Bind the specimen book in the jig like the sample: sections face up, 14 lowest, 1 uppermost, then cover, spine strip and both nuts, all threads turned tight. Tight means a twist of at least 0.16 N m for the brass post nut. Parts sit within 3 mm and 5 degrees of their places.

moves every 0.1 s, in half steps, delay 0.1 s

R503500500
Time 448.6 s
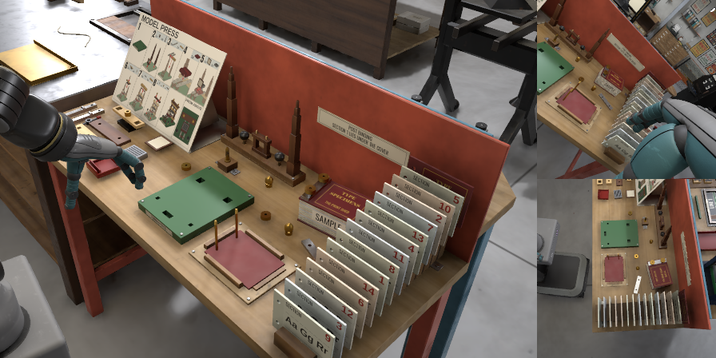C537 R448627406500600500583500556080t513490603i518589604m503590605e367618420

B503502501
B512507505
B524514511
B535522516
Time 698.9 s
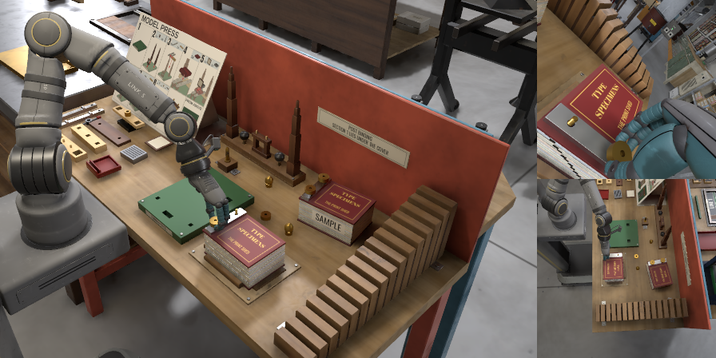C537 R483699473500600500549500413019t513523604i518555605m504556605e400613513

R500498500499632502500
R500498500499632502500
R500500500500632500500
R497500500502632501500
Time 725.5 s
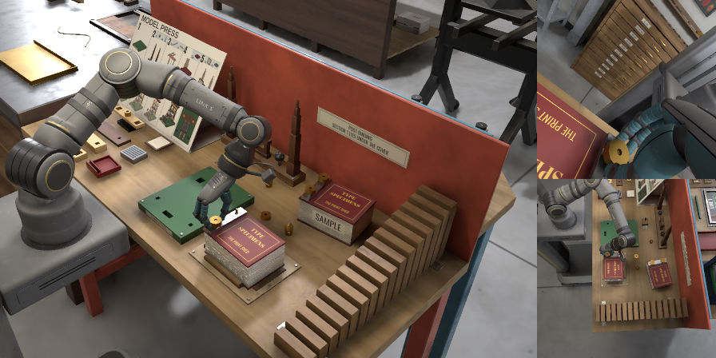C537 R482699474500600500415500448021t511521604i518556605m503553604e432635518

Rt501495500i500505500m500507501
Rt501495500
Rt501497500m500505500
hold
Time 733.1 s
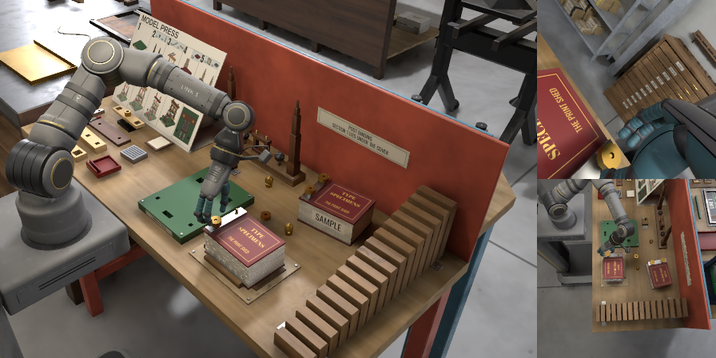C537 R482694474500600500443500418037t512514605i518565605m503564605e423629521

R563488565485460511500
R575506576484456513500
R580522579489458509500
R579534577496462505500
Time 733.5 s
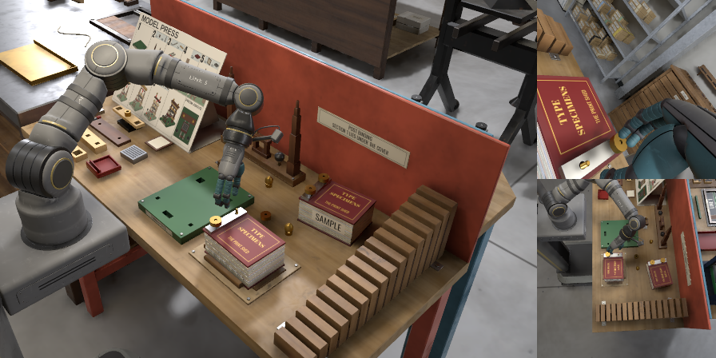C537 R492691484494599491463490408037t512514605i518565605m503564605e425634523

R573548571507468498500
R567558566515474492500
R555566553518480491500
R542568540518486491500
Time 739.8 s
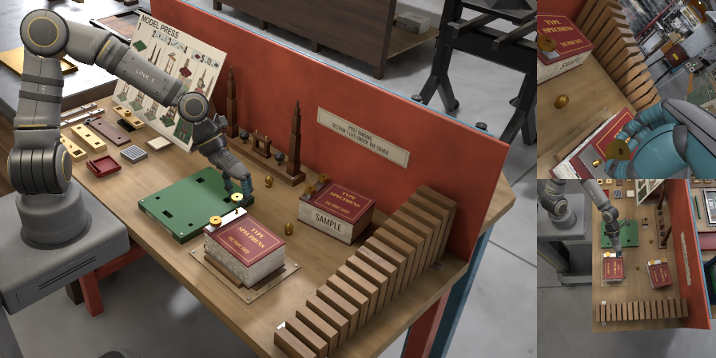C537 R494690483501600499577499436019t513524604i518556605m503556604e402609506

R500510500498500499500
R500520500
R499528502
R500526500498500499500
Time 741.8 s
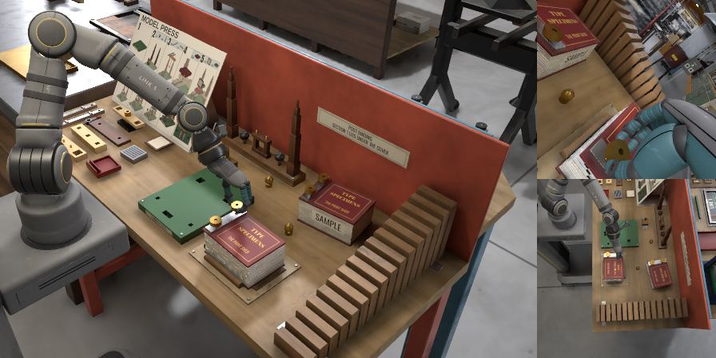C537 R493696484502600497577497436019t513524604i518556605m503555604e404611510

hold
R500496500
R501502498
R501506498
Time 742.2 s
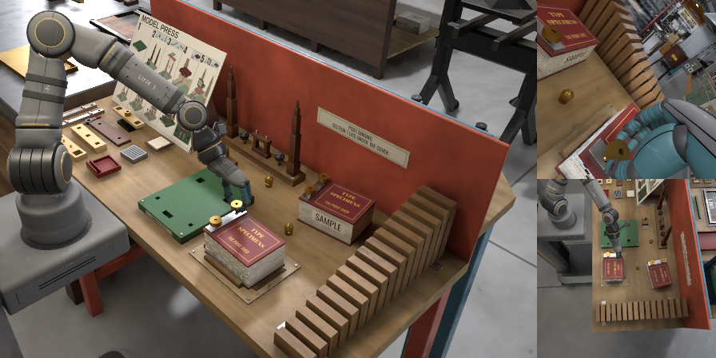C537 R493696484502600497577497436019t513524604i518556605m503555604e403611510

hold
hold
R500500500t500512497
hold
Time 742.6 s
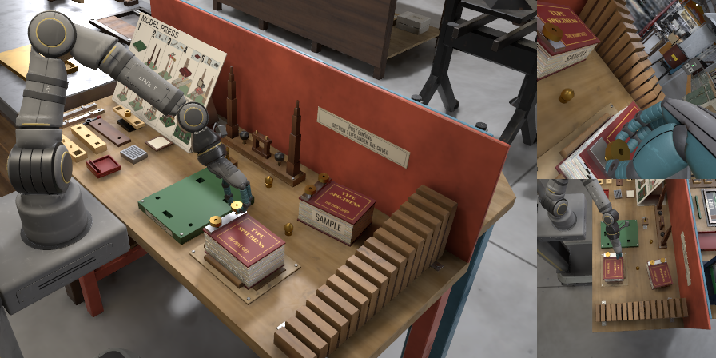C537 R493697484502600497577497436019t513524604i518556605m503555604e403611510

hold
R501504498
R501508498
R501510498
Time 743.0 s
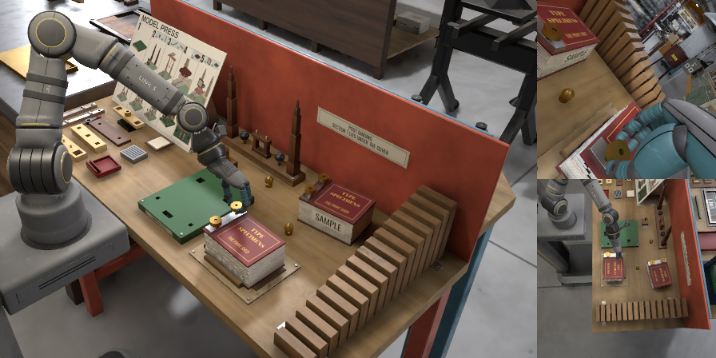C537 R493697484502600497577497436019t512524604i518556605m503556604e403611510

R500508500
R500506500
hold
R501502498
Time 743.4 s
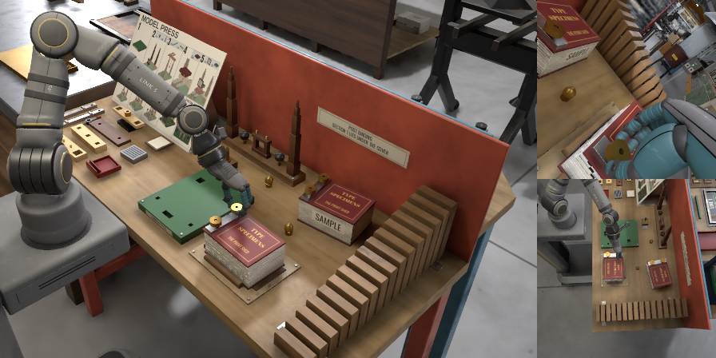C537 R493698484502600497577497436019t512524604i518556605m503555604e404612511

hold
Rt502512497m501498500
R501502498499502502500t502513496i499490498
R500502500499516502500
R502502501500534500500
R503502500500566500500
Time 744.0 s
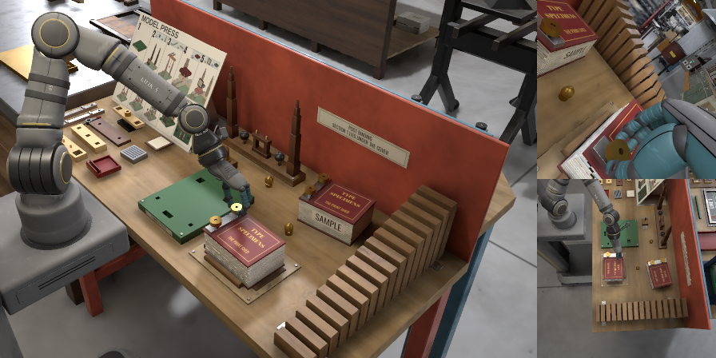C537 R493698484501600497574497432019t512525604i518556605m504556605e404612511

R503502500500592500500
R503502500500610500500
R503502500500614500500t503514496i499490497m500497499
R503502500500616500500
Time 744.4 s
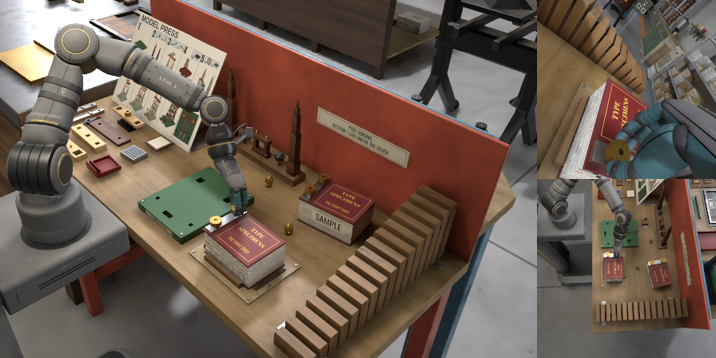C537 R493698484500600497526497404019t511524604i518556605m504556605e410623522

R503502500502616501500
R503502500502616501500
R503502500502614501500
R503502500500614500500
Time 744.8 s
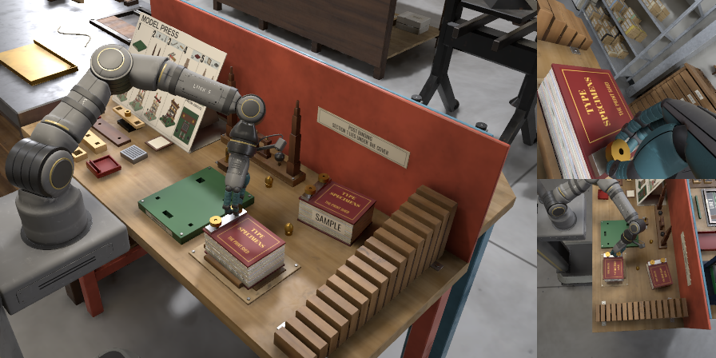C537 R494698484498600498456497410019t512525604i518556605m504556605e426635523

R503502500500614500500
R501502498500616500500
R501502498502610501500t504513496
R501502498502576501500
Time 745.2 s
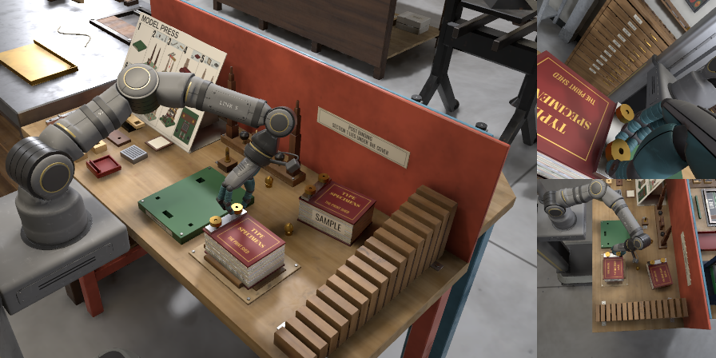C537 R494698484497600499408497462019t512525604i518556605m504556605e441642514

hold
R502502501501510498500
hold
hold
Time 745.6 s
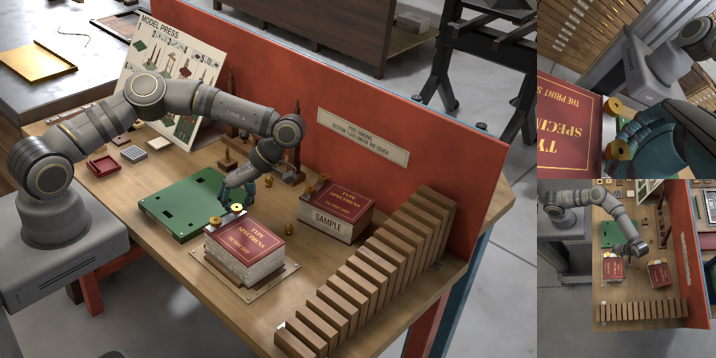C537 R494698484496600500401497486019t513525604i518556605m504555605e446643509

R498502499501490496500t502510497i499492497m500498499
R497502497499474492500t501503499i499497499m500499499
R497502497499438492500t500499500i500501500m500501500
R498502499499404494500m500502501e445484553
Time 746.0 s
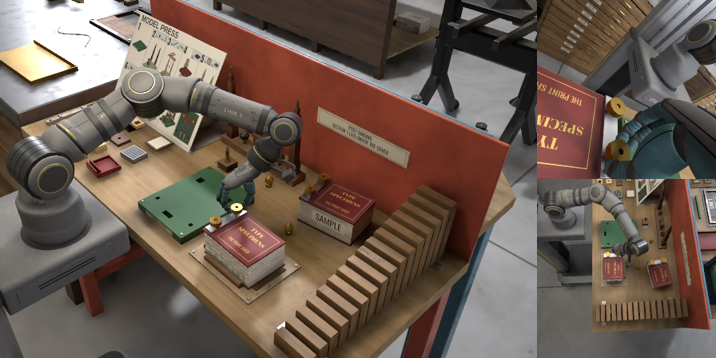C537 R494698483499600500403499477020t514523604i518556605m504555604e445642510

R500500500500382500500t499499500i501502501m500503501
R500498500500376500500t499499500i500503500m500503500
R501496498500374500500t499497500i500504500m500503500
R501498498498372499500
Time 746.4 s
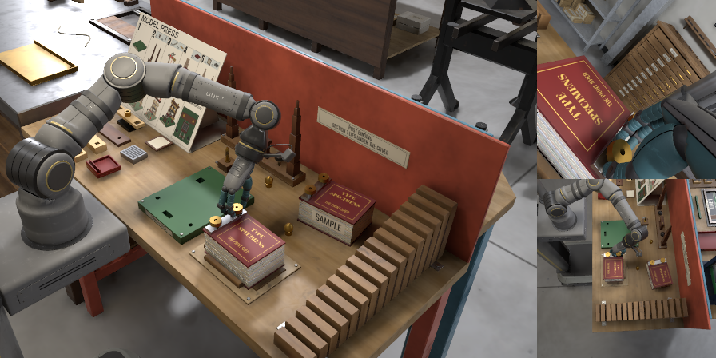C537 R494699483500600501441501420025t513521604i518559606m504559605e433638520

R501498498498372499500
R502498501498372499500t500498500m500501500
R500498500500374500500
R500500500500374500500i499499500
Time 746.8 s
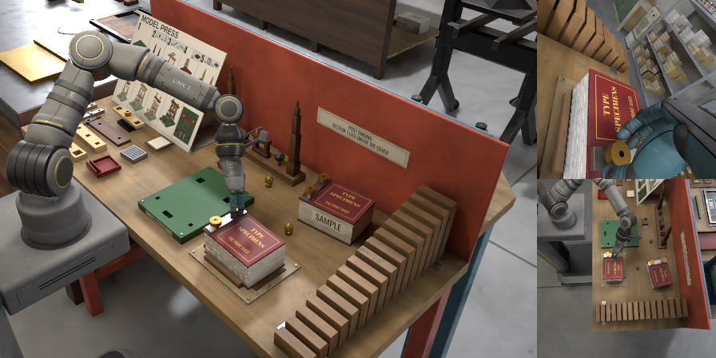C537 R494698483500600501516501401030t513518604i518562605m504560605e416627523

R500500500498374499500
R502500501498374499500
R502502501500376500500
R502502501502382501500
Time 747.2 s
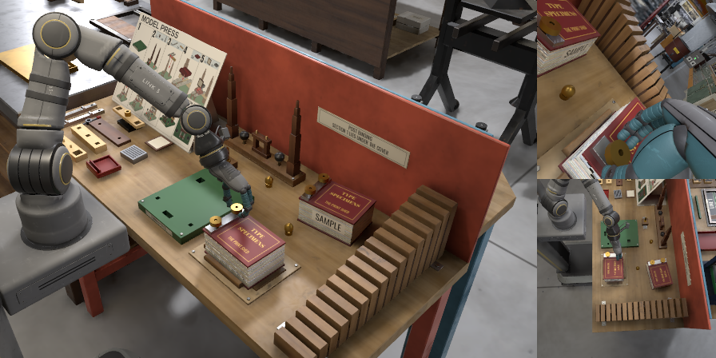C537 R493698483499600500581500442030t513518604i518561605m504561605e406611509

R503500500501418498500
Rm500501500
R502496501
hold
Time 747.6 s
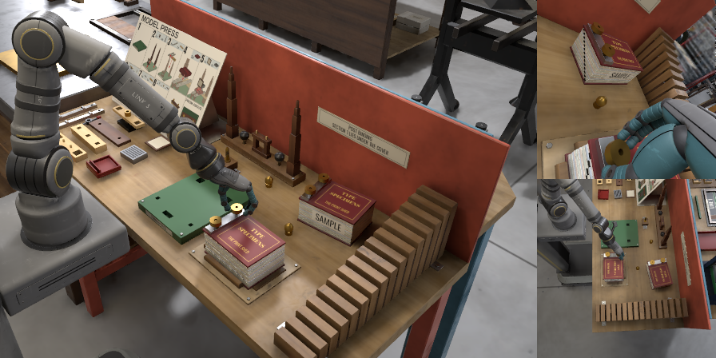C537 R494699483500600500599500484030t513518604i517561605m504561605e407602486

hold
Rt500503500i500497500m500498500
Rt500505500i500494500m500495500
hold
Rt500504500i500495500m500495500
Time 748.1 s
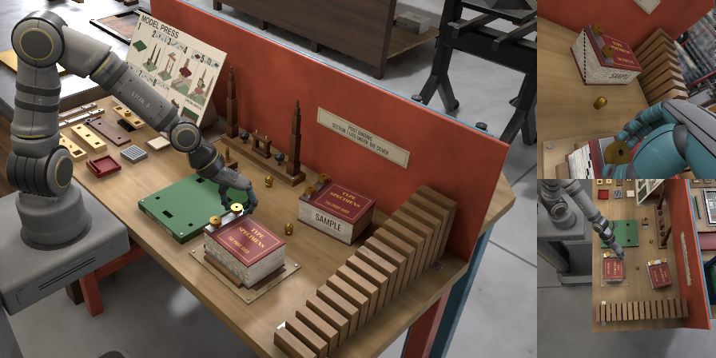C537 R494698483500600500599500483026t513520604i517558606m504559605e407602486

Rt499500500i500498500m500498500
Rt500505499i500496499
Rt501510497i500493497m500499499
Rt501514496i500491497m500498499
R500502500500506500500
R501502498499544502500t501513496i499490497m500497499
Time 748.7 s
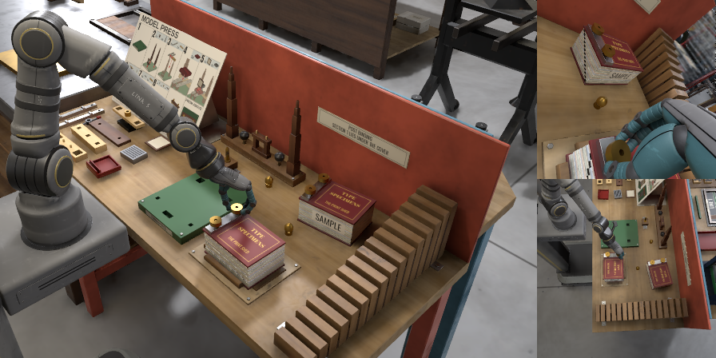C537 R494698484500600500599500483020t513523604i518555605m504555605e407602486

R501500498500588500500
R503498500498618499500t501514496i499489497
R503498500498628499500e513588646
R501498498500630500500
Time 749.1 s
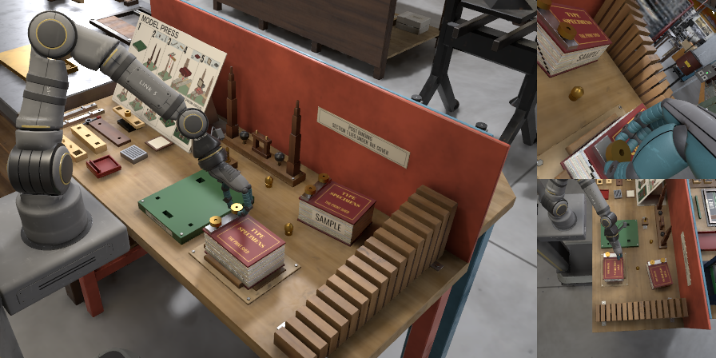C537 R494699484500600500577500436019t513523604i518555605m504555605e405609505

R501498498500630500500i499490497m500497499
R501500498500630500500
R501500498500628500500
R498500499500628500500
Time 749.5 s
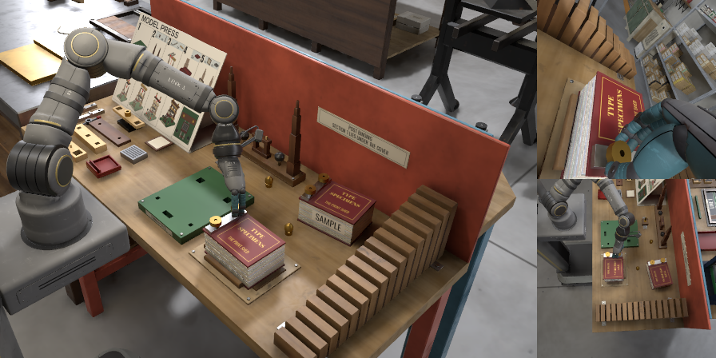C537 R494699483500600500506500400019t512523604i518554605m503555605e414625522

R498498499500628500500
R498498499502630501500
R500500500502628501500
R500500500502628501500
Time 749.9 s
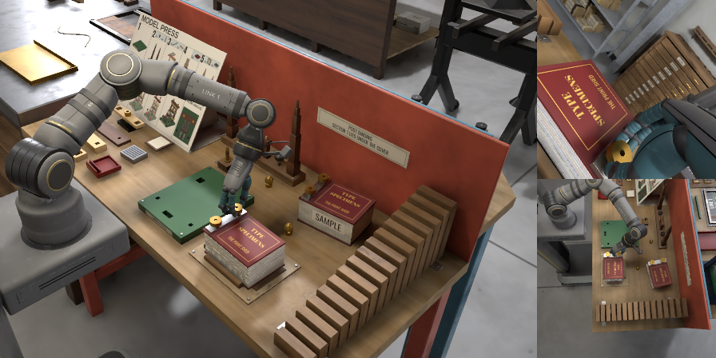C537 R494699483501600500432501427019t512523604i518555605m503555605e431637521

R499498502502620501500
R499498502502584501500t504514497m500496499
R499498502502542501500
hold
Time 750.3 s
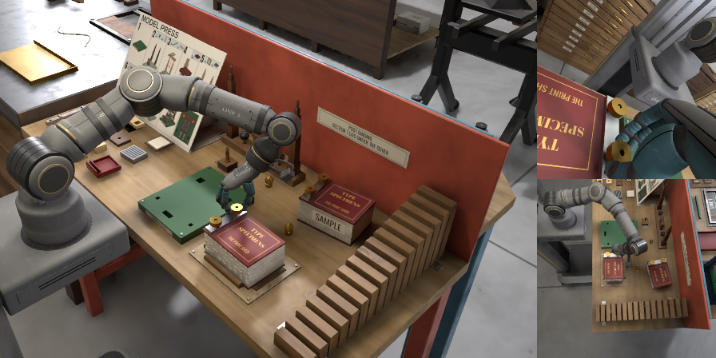C537 R494699483500600500401500483019t513523604i518555605m503555605e444641511

hold
hold
R500500500500490500500t500507498i500495498m500499499
R500500500500474500500t499500500i500499500m501500500
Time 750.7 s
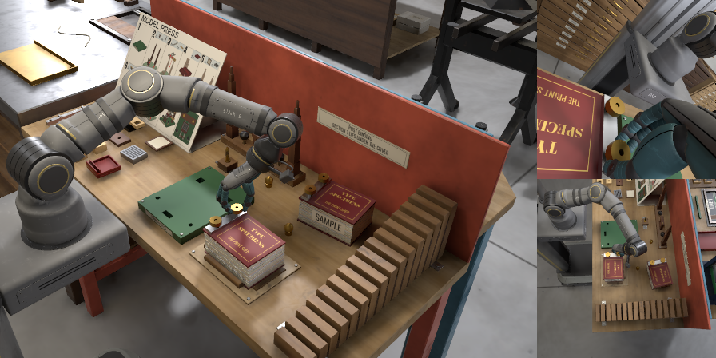C537 R493699483500600500401500485019t514523605i518555605m503555605e444641510

R500500500500440500500t500499500i500501500m500501500e473500532
R501500498498406499500t500498500i500501500m500502500
R500500500498384499500t500498500i500502500m500503500
R500498500498376499500t500498500i500503500m500503500
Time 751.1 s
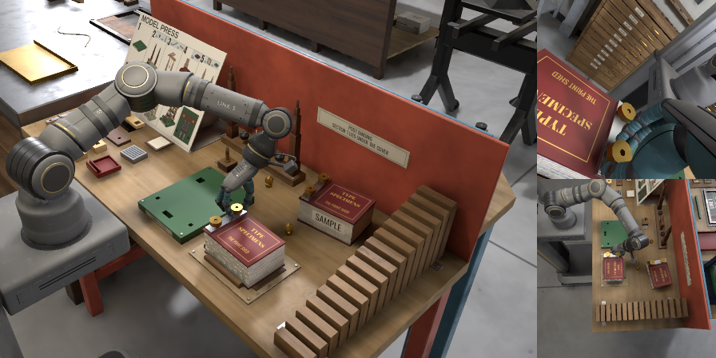C537 R494699483500600501415501447024t514520605i518557605m503556605e440641515

R500498500499374502500t500497500i500504500m500503500
R501498498499372502500
R501498498497372500500t499498500m500502500
R501498498498374499500
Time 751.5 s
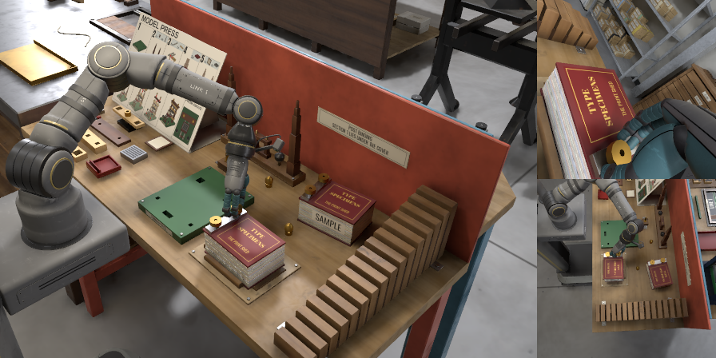C537 R494699483500600501477501403030t514518605i518561605m503560605e425633523

R500498500498374499500
R502500501500374500500t499500500
R502500501500374500500
R502500501500376500500
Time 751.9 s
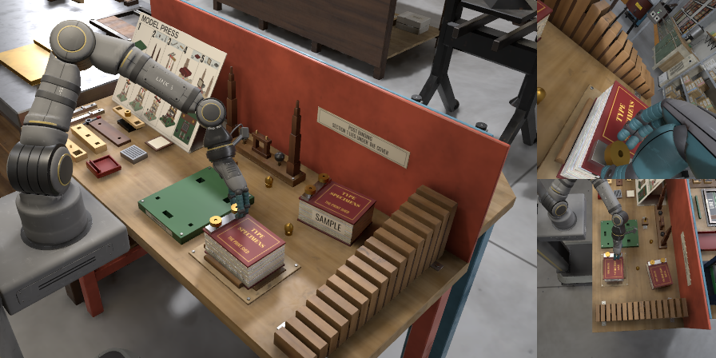C537 R494698483500600500553500415031t513517605i518561605m503561605e409620519

R500502500500376500500
R500504500500382500500
R502500501501418498500
hold
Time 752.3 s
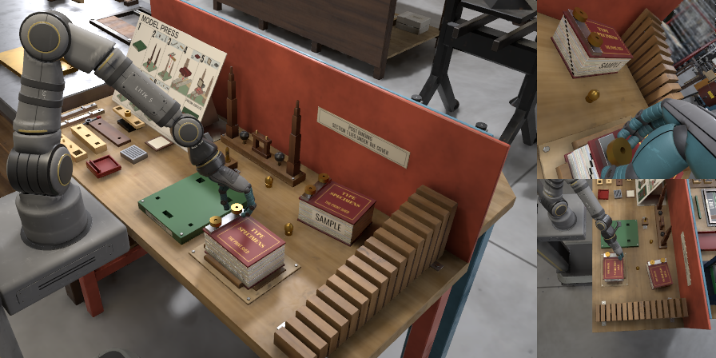C537 R493699483499600500597501474031t513517605i518561605m503561605e406604495

hold
hold
R501500498500500500500
hold
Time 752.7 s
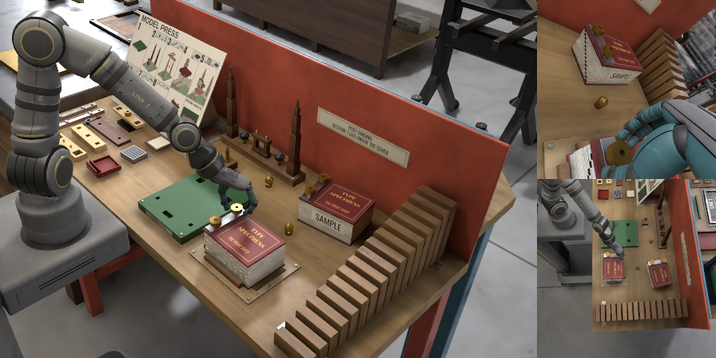C537 R494699484500600500599500483031t513517605i518561605m503561605e407602486

hold
Rt500504500i500497500m500498501
Rt500506500i500494500m500496501
Rm500495500
Rt500505500i500494500m500494500
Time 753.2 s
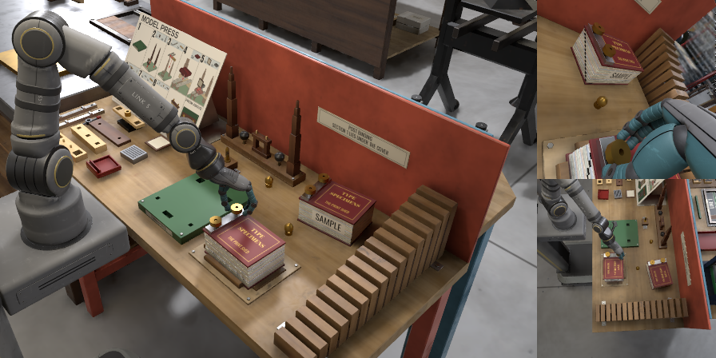C537 R494699483500600500599500484026t513520605i518559606m503559606e407602486

Rt500504499i500498499m500499499
Rt501509497i500495498m500499499
Rt501515495i499491497m500498498
hold
R503498500500508500500t501514496i499490497m500496499
R503500500500544500500
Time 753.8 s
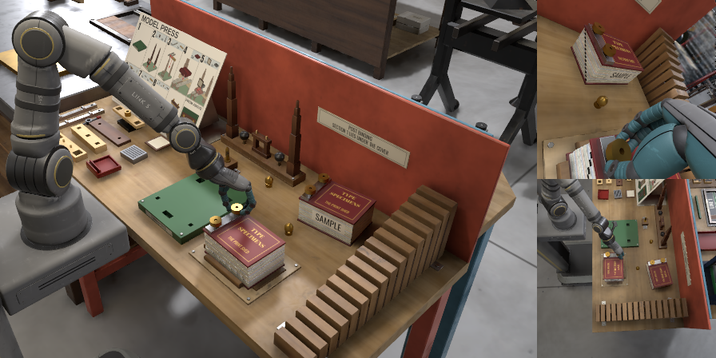C537 R493699483500600500599500484019t513524604i517556605m503555604e407602486

R503498500500588500500
R503496500498618499500m500498499e496572661
R503496500498628499500
R503498500500630500500
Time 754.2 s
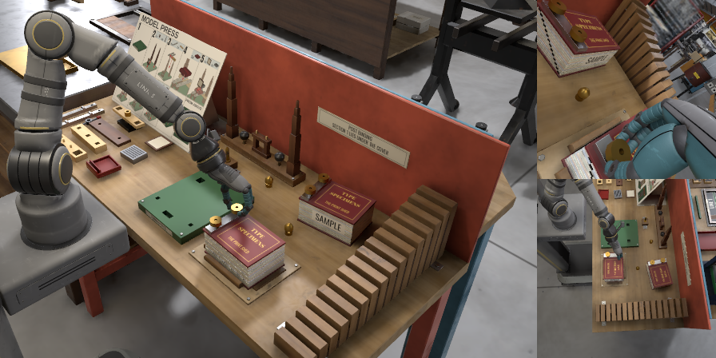C537 R493699483500600500583501444019t512523604i517556605m503554604e406609505

R501498498500630500500
R501498498500630500500
R501498498500628500500
R501498498500628500500
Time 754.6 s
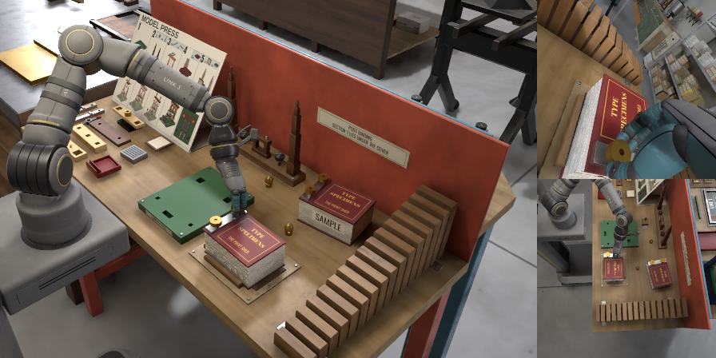C537 R494699483500600500516500401019t511523604i517555605m503554604e414625522

R500498497502630501500
R500498497502630501500t504514496
R500498497502630501500
R500498497502628501500
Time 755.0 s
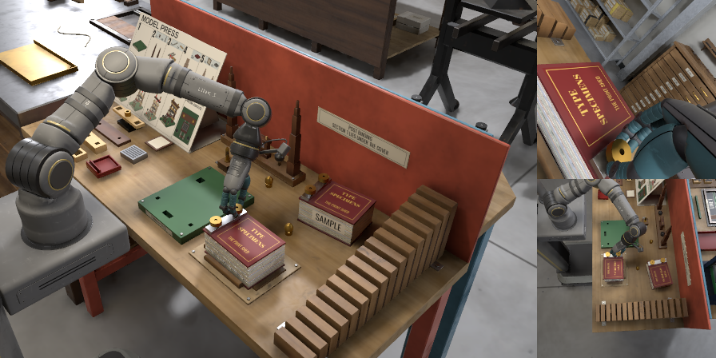C537 R494699483501600500432500426019t511524604i517556605m503554604e435639518

R500498497502622501500
R498498499502584501500
R498496499502542501500
hold
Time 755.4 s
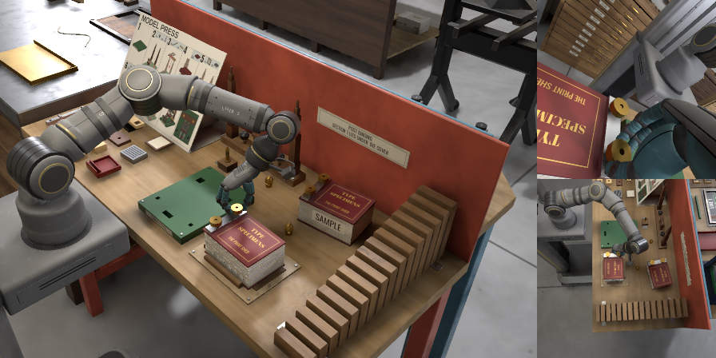C537 R494699483500600499402500480019t512523604i517555605m503554604e444642511

hold
hold
R500498497501490498500t502507498i500495499m500499500
R500498497501476498500t500499500i500499500m500499500
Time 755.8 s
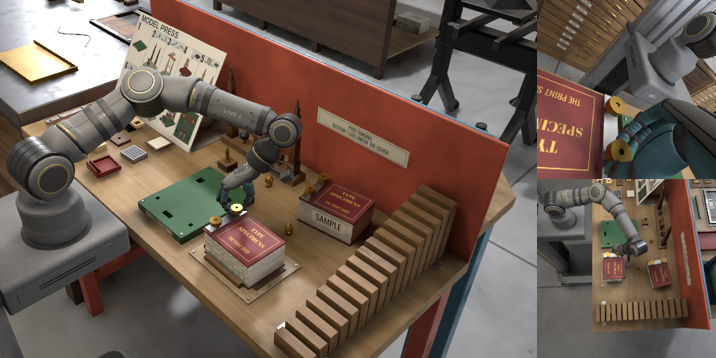C537 R494699483500600500401500485019t512523604i517555605m503554604e444642510

R500498500500440500500i500501500m500501500
R501498498500408500500t500499500i500502500m500502500e452488546
R502498501500384500500t500499500i500502500m500503500
R501498498500376500500t500498500i500502500m500503500
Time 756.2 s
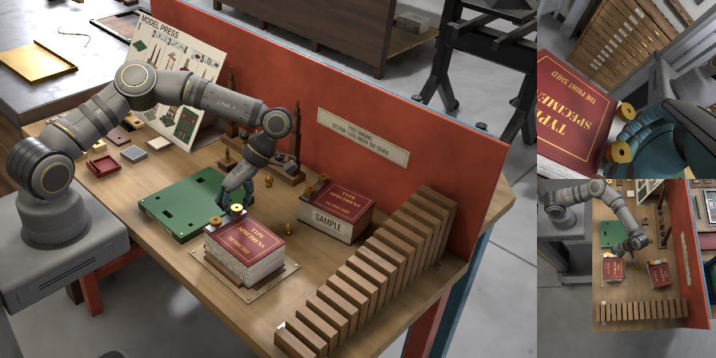C537 R494699483500600500415501447023t512521604i518558605m503556604e440640514

R500500500500374500500t500497500m500503500
R500500500498374499500m500502500
R500498500498374499500i500501500m500502500
R502498501498374499500i500501500
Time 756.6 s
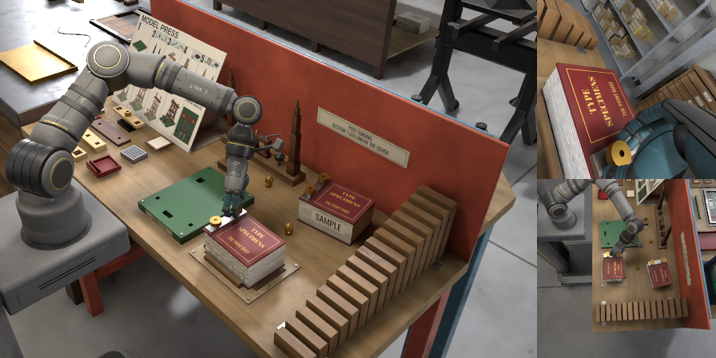C537 R494699483500600501477501403028t512518604i518560605m503559604e425633522

R500500500500374500500i500501500m500502501
R500500500500376500500i500501500
R500500500500376500500
R503500500498376499500
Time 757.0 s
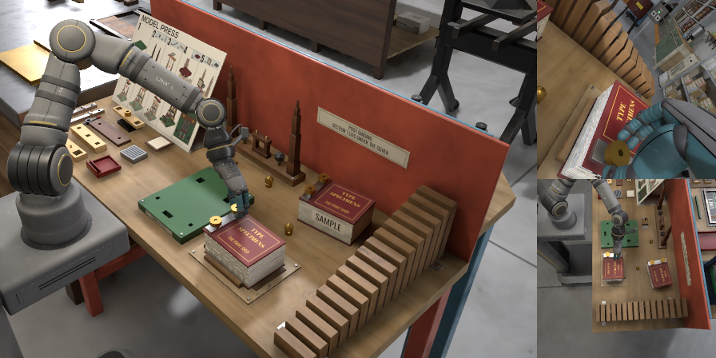C537 R494699483499600501553501415030t512518604i518561605m503561605e410619518

R502502501500376500500
R502504501500382500500
R502500501501418498500
hold
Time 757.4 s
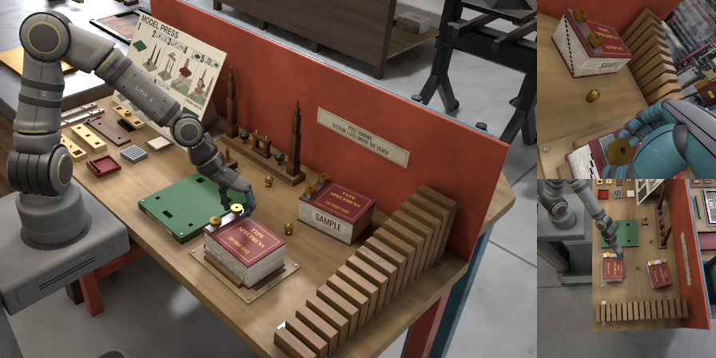C537 R493699483499600500597501474030t512518604i518561605m503561605e406604495

hold
hold
R503498500500500500500
hold
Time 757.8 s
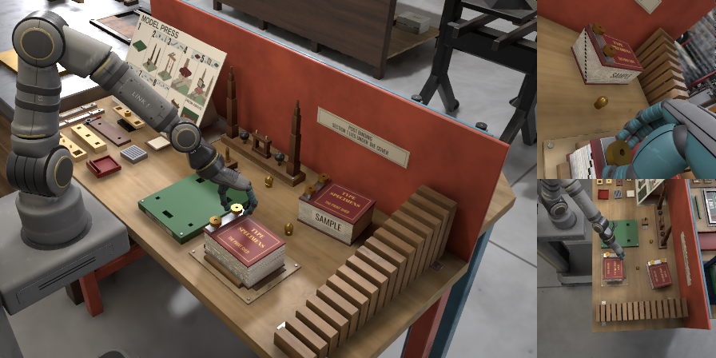C537 R493699484500600500599500483030t512518604i518561605m503561605e407602486

hold
Rt500503500i500497500m501497500
Rt500505500i500495500m501495500
Ri500495500m500495500
Rt500499500i500495500m500495500
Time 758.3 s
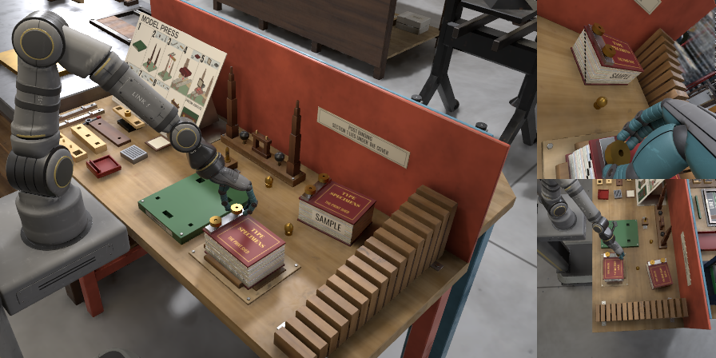C537 R494699483500600500599500484026t512520604i518558605m504559605e407602486

Rt501503499i500499499m500500499
Rt501508498i500497499m500499499
R500502500500508500500m500500499
R500502500502546501500t500507499m500499500
R501500498500588500500t500507499i500496499
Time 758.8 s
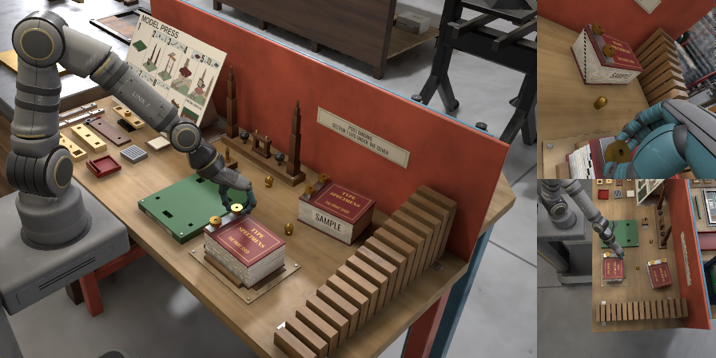C537 R494699483500600500598500483021t513522604i518556605m504556605e407602487

R503498500498618499500i500495499m500498500e497570659
R503498500498628499500t501509498i499494498m500498499
R503500500500630500500t501510498
R501500498500630500500t502511497i499494498m500497499
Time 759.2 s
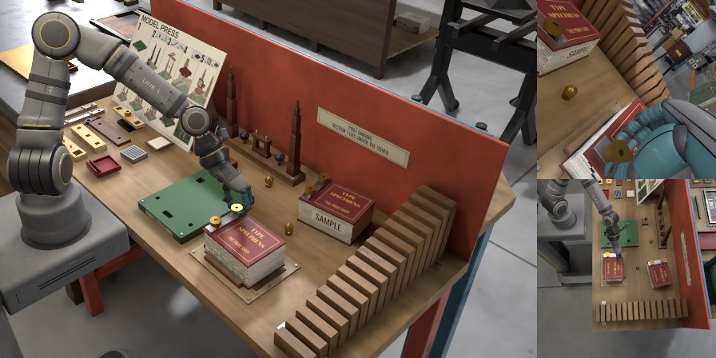C537 R494699483500600500570500428021t512522604i518555605m503555605e407612511

R501500498500628500500t502513496i500493498
R501500498500628500500t503514496i500492498m500496499
R501500498500628500500
R500500497502630501500i499491498m500495499
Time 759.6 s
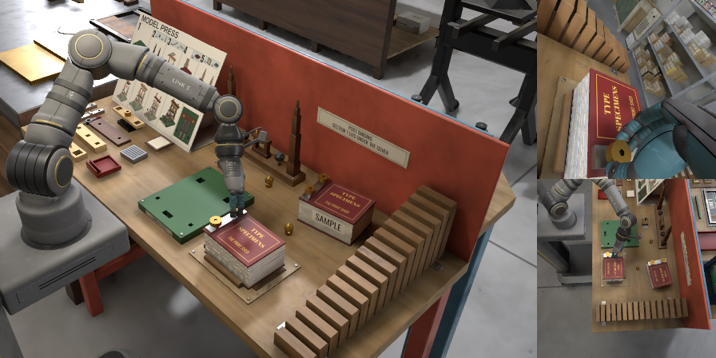C537 R494699483501600500496500400020t512523604i518555605m503555605e418628523

R498500499502630501500m500495498
R500498500502630501500
R500500500502628501500
R500500500502622501500
